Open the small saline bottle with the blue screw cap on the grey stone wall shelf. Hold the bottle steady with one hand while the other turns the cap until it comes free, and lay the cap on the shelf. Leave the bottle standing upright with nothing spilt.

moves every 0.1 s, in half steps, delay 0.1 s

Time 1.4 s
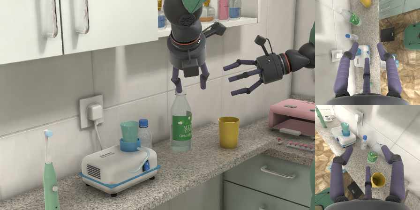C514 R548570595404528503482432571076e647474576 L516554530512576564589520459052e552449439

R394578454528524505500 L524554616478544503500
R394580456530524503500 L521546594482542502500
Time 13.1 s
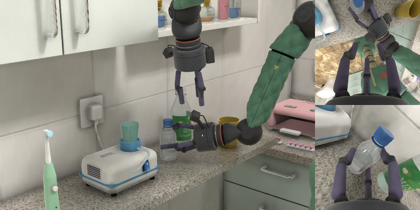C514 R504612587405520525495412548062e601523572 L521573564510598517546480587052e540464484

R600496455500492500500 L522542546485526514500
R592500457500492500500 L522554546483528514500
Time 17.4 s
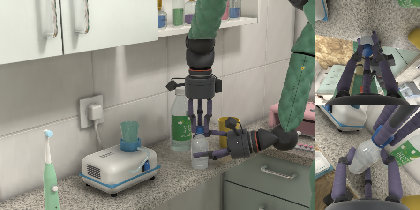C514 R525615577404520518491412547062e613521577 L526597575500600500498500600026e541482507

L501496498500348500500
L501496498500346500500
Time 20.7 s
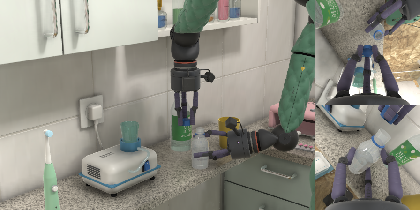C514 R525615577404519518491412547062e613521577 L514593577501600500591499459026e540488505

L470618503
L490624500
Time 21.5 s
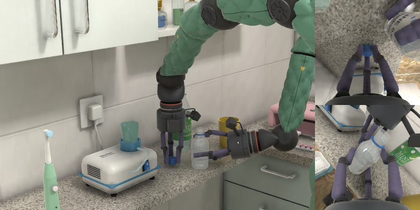C514 R525615577404519518491412547062e613521577 L506622578500600500591500459026e534510512

L501502498
hold
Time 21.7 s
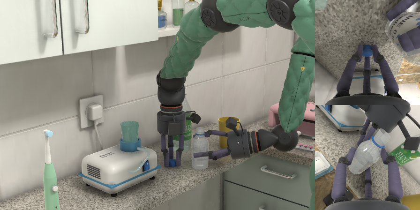C514 R525615577404519518491412547062e613521577 L506624578500600500591500459026e533511512

hold
R501498498500500500513 L502498500500500500520
hold
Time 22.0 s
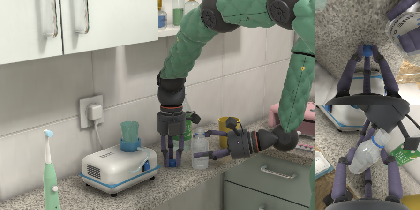C514 R525615577404519518491412547062e613521577 L506624578500600500591500459026e533511512

hold
hold
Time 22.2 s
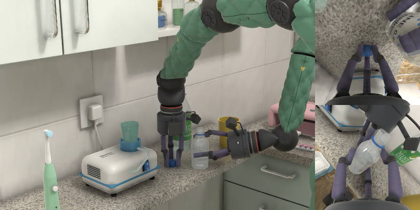C514 R525615577404519518491412547065e613521577 L506624578500600500591500459026e533511513

hold
hold
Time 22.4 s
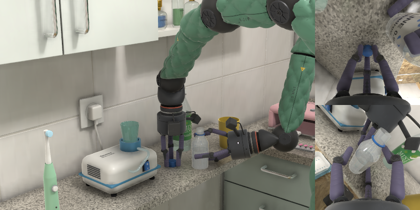C514 R525615577404519518491412547076e613522577 L506624578500600500591500459026e534511513

hold
hold
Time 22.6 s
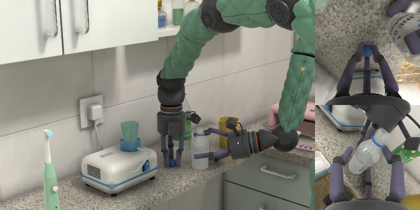C514 R525615577404519518491412547076e613522577 L506624578500600500591500459027e534511513

hold
hold
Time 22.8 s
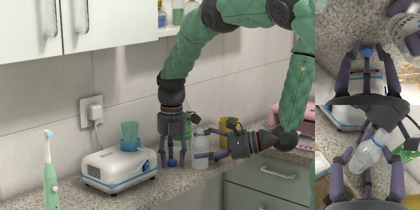C514 R525615577404519518491412547076e613522577 L506624578500600500591500459046e534511513

R503496497 L501492496
R519492495 L501472496
R539488492 L502448493502500500500
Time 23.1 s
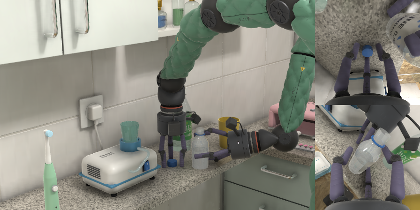C514 R525615577404519518491412547076e613521577 L506624578500600500591500459046e534511513

R565484488 L504416493510500498500
R583478484500500498500 L509396485521500493500
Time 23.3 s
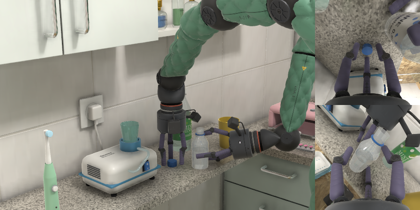C514 R527615577404519518491412547076e614521577 L506621578500600500591500459046e534508512

R592472480498498490500 L516388473531500490500
R594466481496496483500 L524392457538500487500
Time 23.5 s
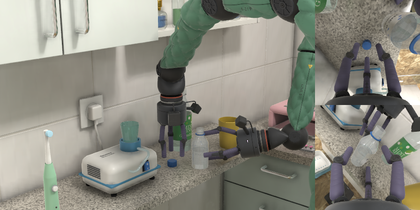C514 R533614576404520518491412547076e618519578 L506614577501600504591501459046e534502508

R592460480493492471500 L536404438542500486500
R590454480493490463526 L545416421546500485540
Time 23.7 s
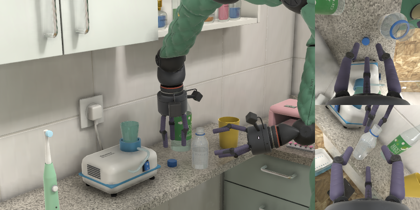C514 R541611574404523517487413548076e623514579 L508605575504599514591502459046e534493501

R588448481492488459500 L550430410546500485540
R585446479490488457500 L551438407546500485540
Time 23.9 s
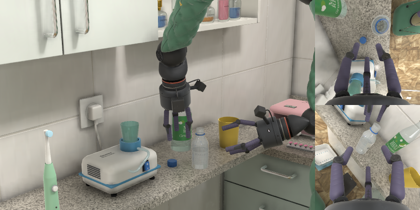C514 R548608573406532514479416550076e629506579 L511598570508596525591503459046e534484491

R576452483490490459500 L546450417540500486540
R561462487491492465500 L535460434534500488540
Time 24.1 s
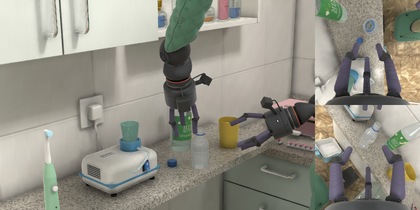C514 R555604571410543510468420551084e635495577 L515593562512592537591504459046e535478481

R539474491494494475500 L523476457522500490540
L511486479513500495534
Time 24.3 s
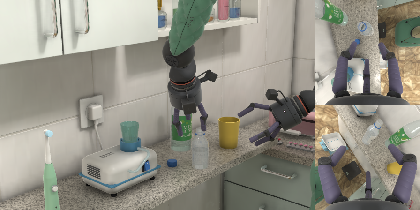C514 R560601570415552507459425552102e640487575 L519590556515587547591505460068e536474472

R508492498
hold
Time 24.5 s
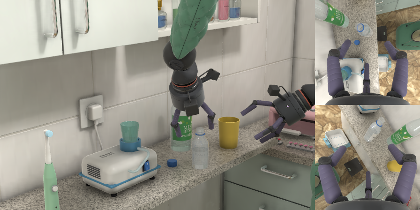C514 R562599570418557506454428552102e641483573 L520588554517584551592505460086e537474469

hold
hold
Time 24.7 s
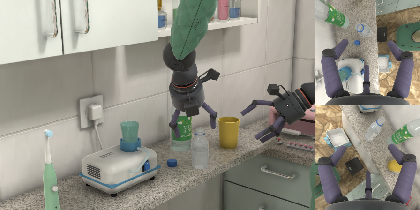C514 R562599570418558505453429553102e641482573 L520588554517584551592505460102e537474469

hold
L501498498
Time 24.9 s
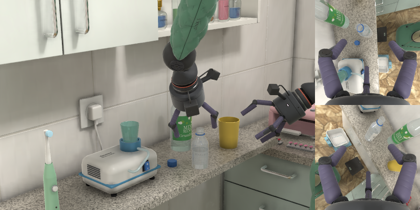C514 R562599570418558505453429553102e642482573 L520588554517584551592505460102e537474468

hold
hold
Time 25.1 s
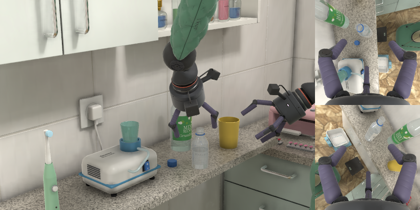C514 R562599570418558505453429553102e642482573 L520588554518584551592505460102e537474468

hold
hold
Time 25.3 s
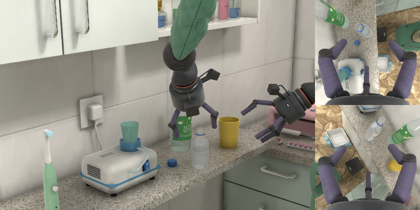C514 R562599570418558505453429553102e642482573 L520588554518584551592505460102e537474468

hold
hold
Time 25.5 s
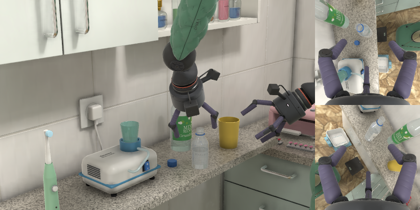C514 R562599570418558505453429553102e642482573 L520588554518584551592505460102e537474468

hold
hold
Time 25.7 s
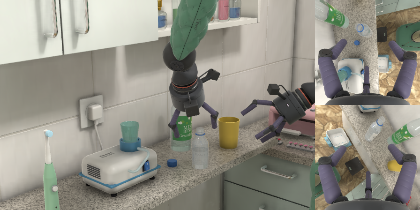C514 R562599570418558505453429553102e642482573 L520588554518584551592505460102e537474468

done
